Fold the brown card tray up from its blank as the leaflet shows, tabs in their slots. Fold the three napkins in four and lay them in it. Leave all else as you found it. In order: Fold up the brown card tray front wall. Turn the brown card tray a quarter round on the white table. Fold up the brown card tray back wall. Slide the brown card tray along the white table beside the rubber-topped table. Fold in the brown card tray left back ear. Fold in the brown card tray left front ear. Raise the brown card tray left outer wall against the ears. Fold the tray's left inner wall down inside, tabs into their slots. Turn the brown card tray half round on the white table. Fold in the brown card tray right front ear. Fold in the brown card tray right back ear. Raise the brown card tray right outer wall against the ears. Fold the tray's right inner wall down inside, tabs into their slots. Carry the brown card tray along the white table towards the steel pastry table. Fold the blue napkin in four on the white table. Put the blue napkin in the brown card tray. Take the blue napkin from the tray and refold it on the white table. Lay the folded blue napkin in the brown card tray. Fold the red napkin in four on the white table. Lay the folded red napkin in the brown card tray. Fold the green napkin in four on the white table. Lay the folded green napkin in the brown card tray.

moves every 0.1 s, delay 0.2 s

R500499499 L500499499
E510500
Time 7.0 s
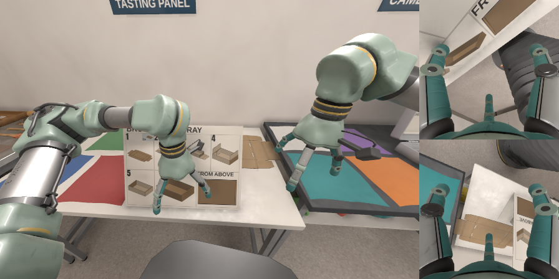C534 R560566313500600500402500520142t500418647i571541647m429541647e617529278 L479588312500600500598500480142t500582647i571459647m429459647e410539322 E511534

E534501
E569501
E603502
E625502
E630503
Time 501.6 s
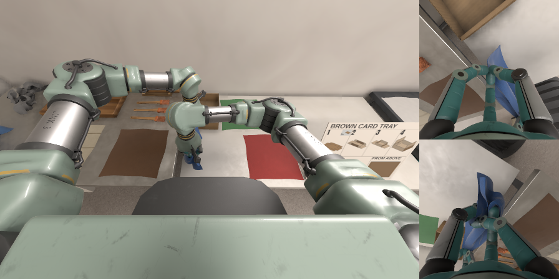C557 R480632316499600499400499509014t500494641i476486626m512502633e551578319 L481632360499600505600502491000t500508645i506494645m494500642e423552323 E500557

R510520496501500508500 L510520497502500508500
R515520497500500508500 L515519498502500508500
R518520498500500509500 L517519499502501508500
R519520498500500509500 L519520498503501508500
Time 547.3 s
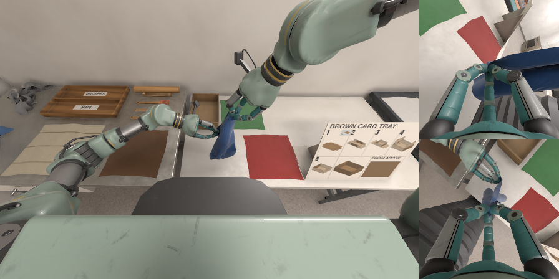C557 R520574321467593518594531515001t500491646i505505647m492503647e596485287 L506622338590544498544411492000t500506648i508495649m495497649e399597295 E500557

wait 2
R502502498502494500500 L494494495500500502500
R504504497503488500500 L488489492500500504500
R506507496504483500500 L483485489500499506500
R506507496504482500500 L483485488500499507500
R507507496504482500500 L483485488500500507500
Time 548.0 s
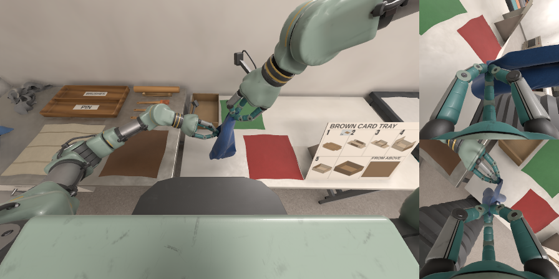C557 R520575321466592517593531520001t500491646i505505647m492503647e597486287 L505621337589546498546411492000t500506648i508494649m495497649e397596295 E500557

R507507496504482500500 L483485488500500507500
R506506496504482500500 L482484488500500507500
R506507495504482500500 L482485488500500508500
R506507495504483500500 L483484487500501508500
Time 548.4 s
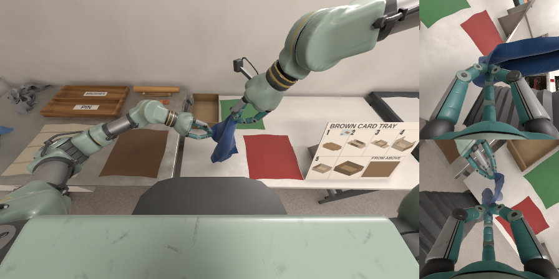C557 R522578320463592514587529540001t500491646i505505647m492502647e603493289 L499616334585553499552415492000t500506648i508494649m495497649e391590294 E500557

R506508494505483500500 L484485487500501508500
R507509494505483500500 L486485485500500507500
R507510493506483501500 L487485484500500508500
R507512492506483501500 L488486483499500508500
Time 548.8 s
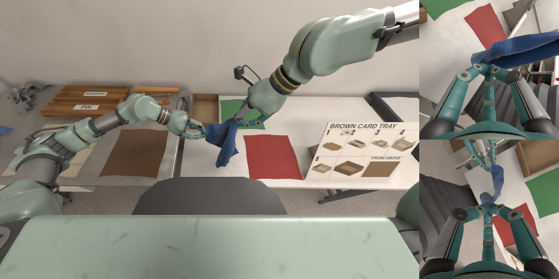C557 R524580319460591511577527558001t500491646i505505647m492502647e608499290 L493612330580560499560420492000t500506648i508494649m495497649e386583294 E500557

R507513490506483501500 L489486483500500509500
R507513490506483501500 L490487482500500509500
R507513490505484501500 L490486481500500509500
R507513490506484501500 L490486481500500509500
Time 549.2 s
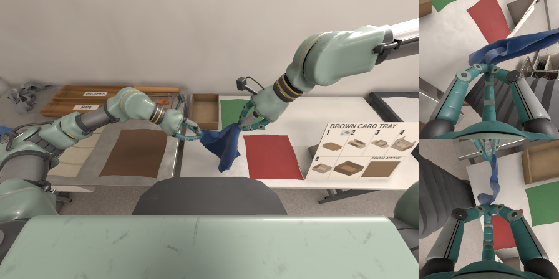C557 R526584317458590509564523574001t500491646i505505647m492502647e613505290 L489608325574567499567426492000t500506648i508494649m495497649e383577294 E500557

R507513490506484500500 L490486481500500509500
R507513490506483500500 L490486482500501509500
R507513490506483501500 L490486482500501508500
R507513490505483501500 L490486482500500508500
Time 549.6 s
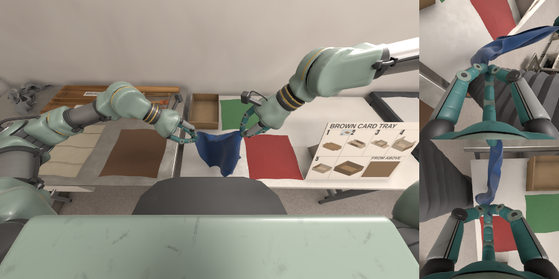C557 R528588314456589506551519584001t500491646i506505647m492502647e618512289 L485604320568573499573432492000t500506648i508494649m495497649e381572295 E500557

R508513491506484501500 L490486482500500508500
R508513491506484501500 L490486481500500509500
R507512491506485501500 L491487482500500509500
R504508493504489500500 L493491487
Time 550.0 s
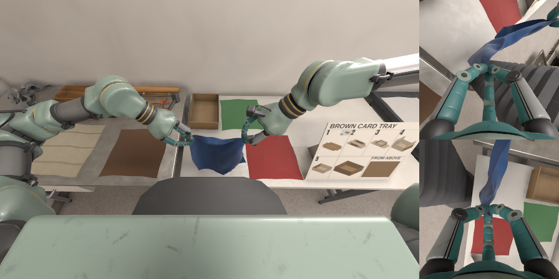C557 R531594311454589503531513594001t500491646i506505647m492502647e621518288 L481600314560580499580440492000t500506648i508494649m495497649e380566296 E500557

R502504495502494500500
hold
hold
hold
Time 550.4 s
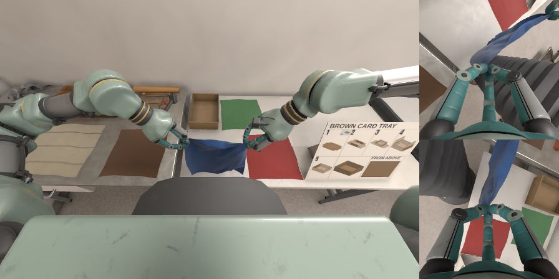C557 R533597309453588502518508598001t500491646i506505647m492502647e624523287 L478597310553585499584447492000t500506648i508494649m494497649e379562297 E500557

hold
hold
hold
hold
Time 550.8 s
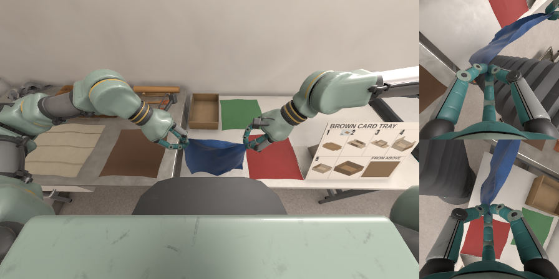C557 R533597309453588501517508598001t500491646i506505647m492502647e624523287 L478597310553585499584447492000t500506648i508494649m494497649e380562297 E500557

hold
hold
hold
hold
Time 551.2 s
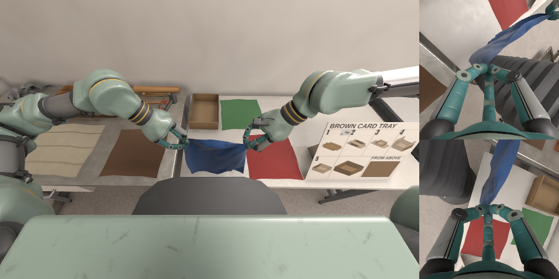C557 R533597309453588501517508598001t500491646i506505647m492502647e624523287 L478597310553585499584447492000t500506648i508494649m494497649e380562297 E500557

hold
hold
hold
hold
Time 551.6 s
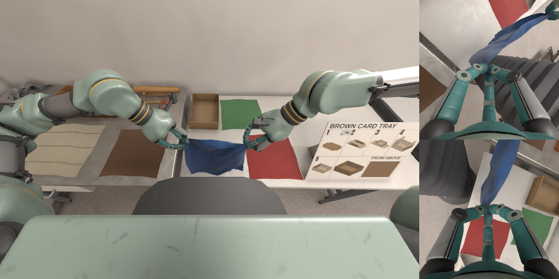C557 R533597309453588501517508598001t500491646i506505647m492502647e624523287 L478597310553585499584447492000t500506648i508494649m494497649e380562297 E500557

hold
hold
hold
hold
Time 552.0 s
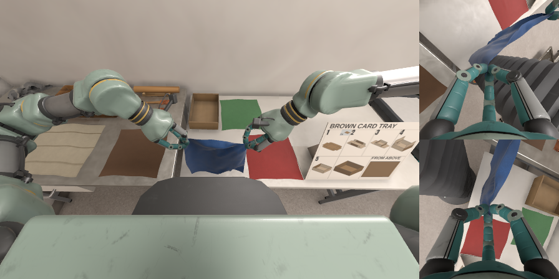C557 R533597309453588501517508598001t500491646i506505647m492502647e624523287 L478597310553585499584447492000t500506648i508494649m494497649e380562297 E500557

hold
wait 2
R501501494 L499501493500500501500
R503503488 L498503488
R504506484 L497505483500500502500
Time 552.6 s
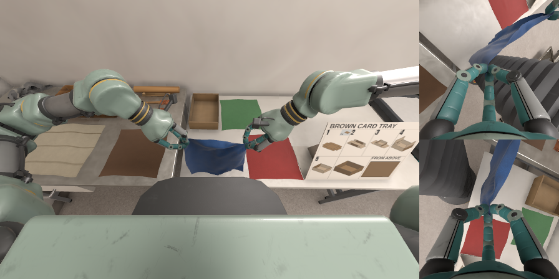C557 R533597309453588501517508598001t500491646i506505647m492502647e624523287 L478597310553585499584447492000t500506648i508494649m494497649e380562297 E500557

R505506483 L496506483500500502500
R504507485 L496507485500501503500
R504508489 L496508489
R503510496 L497510497
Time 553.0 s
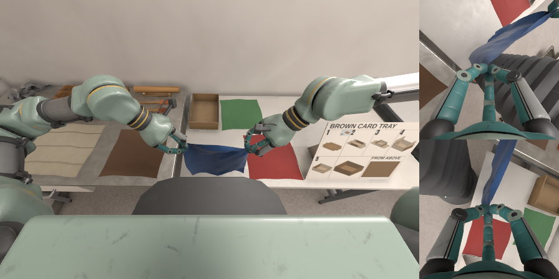C557 R534599305453588501517508598001t500491646i506505647m492502647e626524286 L478599306552585499585448492000t500506648i508494649m494497649e379562296 E500557

R502512504 L498511505500500501500
R501513512 L499513512
R501514517 L499514517
R500515520 L500515520
